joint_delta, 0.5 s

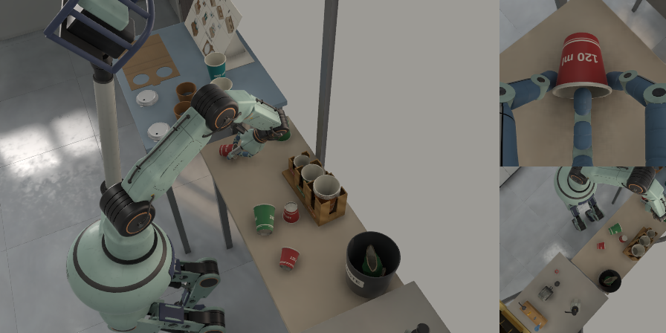R joints -31 43 90 29 63 -21, 302 360 21, -56 27 -79, 74 60 -31, 35, tips 0 -36 146, 29 18 147, 5 -3 135. Torso joints 148. Base. Camera 249 -868 1437, 5 63 -77, 99 -15 -6

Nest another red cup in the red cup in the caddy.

R464393535379473700484t500504499i495494498m500501500 B500500500
